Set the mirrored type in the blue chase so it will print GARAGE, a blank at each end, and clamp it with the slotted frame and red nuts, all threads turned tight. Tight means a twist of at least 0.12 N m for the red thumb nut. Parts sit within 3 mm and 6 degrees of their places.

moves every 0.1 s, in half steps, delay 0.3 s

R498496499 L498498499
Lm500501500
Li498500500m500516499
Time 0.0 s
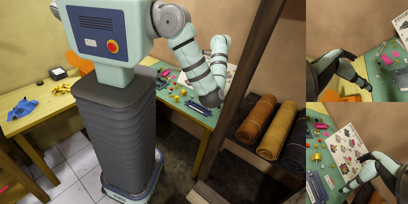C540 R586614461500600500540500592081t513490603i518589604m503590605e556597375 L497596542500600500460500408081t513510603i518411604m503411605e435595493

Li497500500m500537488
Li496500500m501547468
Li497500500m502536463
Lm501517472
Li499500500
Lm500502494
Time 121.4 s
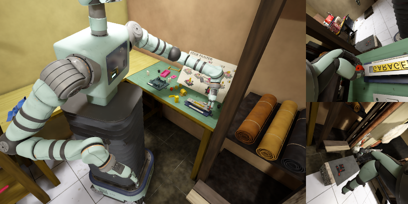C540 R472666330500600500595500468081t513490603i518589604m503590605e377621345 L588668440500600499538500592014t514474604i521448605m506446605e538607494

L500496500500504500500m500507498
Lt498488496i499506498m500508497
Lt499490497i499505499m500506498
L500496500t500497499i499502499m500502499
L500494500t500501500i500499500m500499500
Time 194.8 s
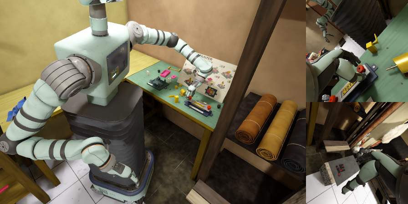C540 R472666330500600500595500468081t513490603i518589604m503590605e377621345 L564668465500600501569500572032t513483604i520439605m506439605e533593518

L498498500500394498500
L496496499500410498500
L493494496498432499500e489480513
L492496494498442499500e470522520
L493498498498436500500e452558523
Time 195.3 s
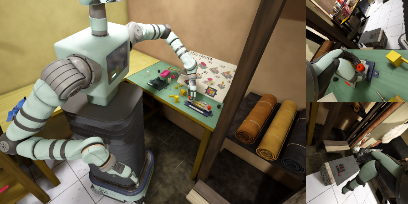C540 R472666330500600500595500468081t513490603i518589604m503590605e377621345 L564668465499600502468498595032t513483604i520439605m506439605e522582534

L496498501500418500500
L500496502501416498500
L502494501501448496500
L500496500499482496500
hold
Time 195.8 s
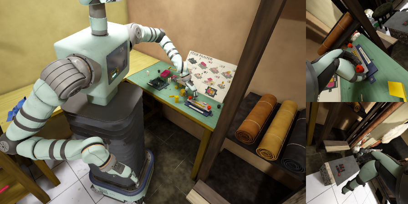C540 R472666330500600500595500468081t513490603i518589604m503590605e377621345 L563668465498600500420498560032t513483604i520439605m506439605e514592538

hold
L498500500t500496500i500502500m500503500
L498502500t500495500i500508500m500505500
Lt500495500i500509500
L500498498502508501500t499496500i499504500m500505500
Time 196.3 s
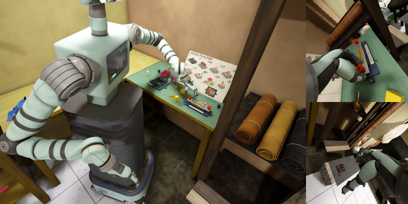C540 R472666330500600500595500468081t513490603i518589604m503590605e377621345 L564668465500600499412500547032t513483604i520439605m506439605e510599538

L498498499502546501500t499496500i499503500m500505500
L496500499500580502500t500496500i500498500
L498496500498580500500t500498500i500501500m500501500
L500494502498568500500t501487496i499506498m499507497
L503496503500560500500t503475489i498513496m499512494
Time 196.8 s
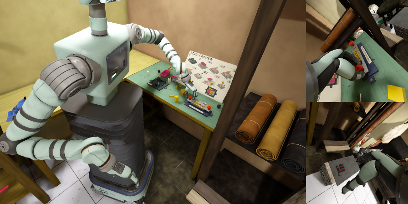C540 R472666330500600500595500468081t513490603i518589604m503590605e377621345 L563669464499600501431499573018t512476604i520446605m506445605e515591537

L503496503502568500500t503472487i498514495m499514493e513510486
L500494500500588500500i498515495m500514494
L498494499498604500500t500475488
L500494498498610500500t500476489m500513495
L498494499498610500500t500478491i497512496m499512495
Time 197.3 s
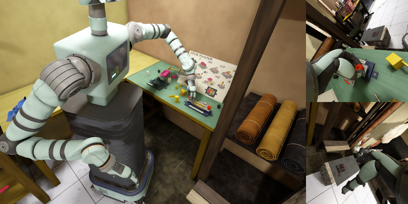C540 R472666330500600500595500468081t513490603i518589604m503590605e377621345 L564669465500600502484498599013t515472603i520446605m505447604e522584534

L498494499500610500500t500482493i498510497m499510496
L498494499502610500500t500485495i498508498m499508497
L498496499502610500500t500488496i499507498m499507498e545506427
L498496499502610500500t499489497i499505498m499505498
L498494499502608500500t499491497i499504498
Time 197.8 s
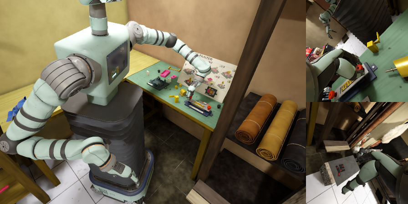C540 R472666330500600500595500468081t513490603i518589604m503590605e377621345 L564669465500600499577500564014t513474604i520448605m506446605e531595521

L498496499502608500500i499504499m500504499
L498496499501610498500t499488496m500505498e516498459
L496494499501610498500t500484495i499507498m500506498
L496496501502610500500t500483494i499508497m500508497
L498496500502610500500m500507497
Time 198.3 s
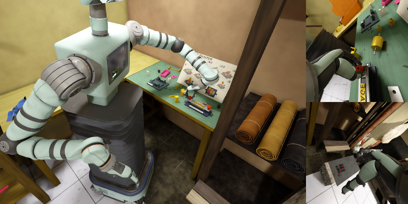C540 R472666330500600500595500468081t513490603i518589604m503590605e377621345 L564669465500600499594500467015t513475604i520447605m505447605e540596504

L496496501501608498500t500484495
L496496501500608498500i498506498
L498496500500606498500t499484495m500506498
L498494500501584498500t499485495m500505498
L496494501501542498500
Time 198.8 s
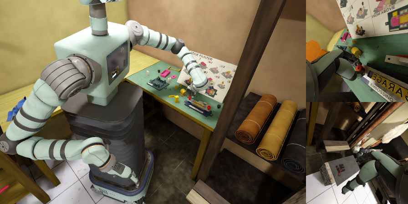C540 R472666330500600500595500468081t513490603i518589604m503590605e377621346 L564669465499600500519500402015t513475604i520448605m505448605e540597502

L498494500500512498500
L498494500t498486496m500505498
hold
Lt499492498i500504499m500503499
Lt500499500i500501500m500501500
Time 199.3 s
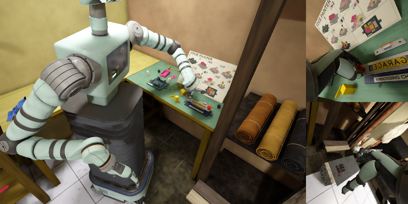C540 R472666330500600500595500468081t513490603i518589604m503590605e377621345 L564669464499600500470500404015t513475604i520447605m505447605e535602508

Lt500501500i500499500m500499500
Lt500501500i499498500m500498500
Lt499502500i499498500m500498500
Lt499502500i500497500m500497500
L499496502500500498500t499506500i500494500m500494500
hold
L500498500m500496500
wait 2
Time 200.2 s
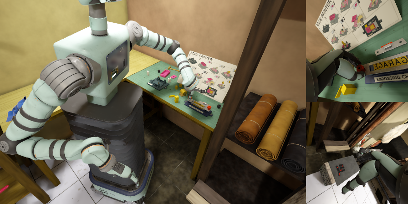C540 R472666330500600500595500468081t513490603i518589604m503590605e377621345 L564668465499600500470500405026t513480605i520441605m505442606e535602509

hold
L498496500
hold
L498496500500480500500
L498496500500440500500
L500498500500408500500
L500496500500396500500
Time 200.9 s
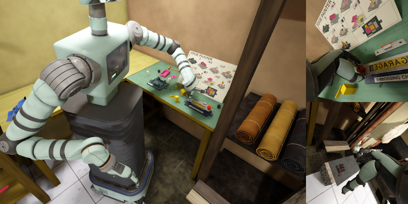C540 R472666330500600500595500468081t513490603i518589604m503590605e377621345 L564668465500600500473500404031t513483605i520439605m505439606e535602509

L498496500500394500500
L499496502500392500500
L499496502500392500500
L498496500500394500500
L498496500500394500500
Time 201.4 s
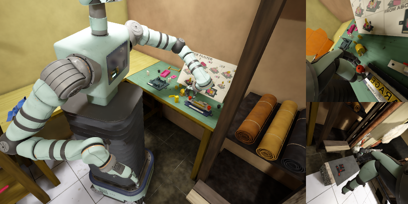C540 R472666330500600500595500468081t513490603i518589604m503590605e377621345 L564668465500600500559500419031t513483605i519439605m505439606e541596501

L498498500498394500500
L499498502498394499500
L499498502500394500500
L499498502500394500500
L497498503500394498500
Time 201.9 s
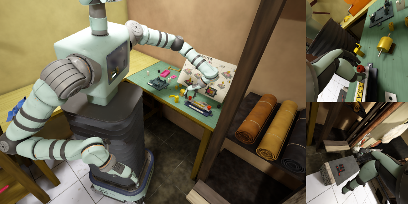C540 R472666330500600500595500468081t513490603i518589604m503590605e377621345 L564668464500600500598500520031t513483605i519439605m505439606e538594509

L496496501498394499500
L498496500498392499500e453474568
L498498500500392498500
L496500501501394498500
L496498501500404498500
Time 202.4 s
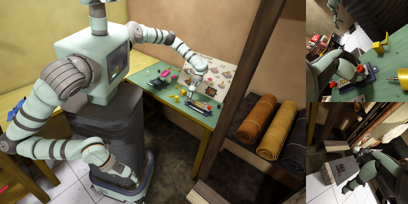C540 R472666330500600500595500468081t513490603i518589604m503590605e377621345 L564668465499600501542500591031t513483605i519439605m505439606e529592524

L494494500497424497500
L491494496498440499500e480498518
L492496494498444500500e460542522
L497498497500430500500e449572519
L500498502501410498500
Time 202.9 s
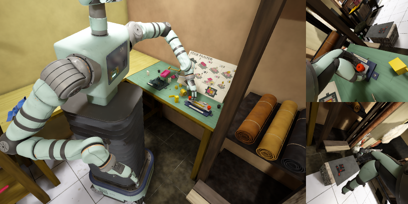C540 R472666330500600500595500468081t513490603i518589604m503590605e377621345 L564668465500600501457499590031t513483605i519439605m505439606e522581534

L503494503499428496500
L502494501499468496500
hold
hold
Lt500497500i500501500m500502500
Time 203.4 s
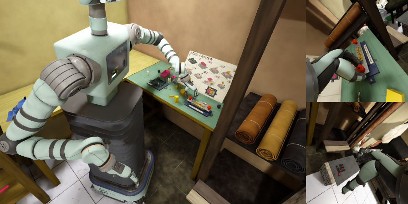C540 R472666330500600500595500468081t513490603i518589604m503590605e377621345 L564668465500600500412500548031t513483605i519439605m505439606e511598538

Lt500493500i500505500m500506500
hold
Lt500494500i501505500m500506500
Lt500495500i500505500m500506500
Lt500501500i500505500m500506500
